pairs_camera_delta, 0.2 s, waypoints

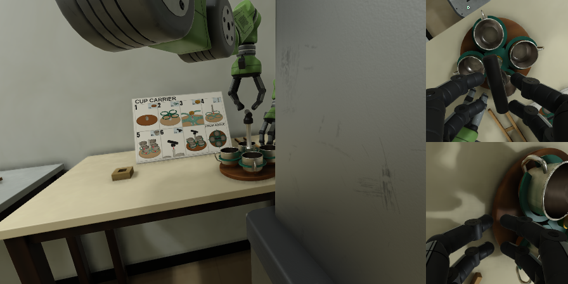R 218 15 772, -26 96 -6, -68 -23 -69, 7, tips 19 -11 147, 18 11 147, -18 11 147, -18 -12 147. L 114 -120 650, 8 96 25, -94 -1 35, 29, tips 19 22 147, 18 -22 147, -18 -22 146, -18 22 146. Base. Camera 1080, -8 -96 -26

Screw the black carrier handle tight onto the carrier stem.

R: position x=+0 y=+0 z=+0 grip=-1 thumb thumb_x=+0 thumb_y=+0 thumb_z=+0 index index_x=+0 index_y=+0 index_z=+0 middle middle_x=+0 middle_y=+0 middle_z=+0 ring ring_x=+0 ring_y=+0 ring_z=+0 | L: position x=+2 y=+19 z=+5 rotation rx=-1.0 ry=-11.4 rz=-3.0 grip=-12 thumb thumb_x=+0 thumb_y=-7 thumb_z=+0 index index_x=+0 index_y=+6 index_z=+0 middle middle_x=+0 middle_y=+4 middle_z=+0 ring ring_x=+0 ring_y=-4 ring_z=+0 | base forward=+0 left=+0 turn_left=+0.0
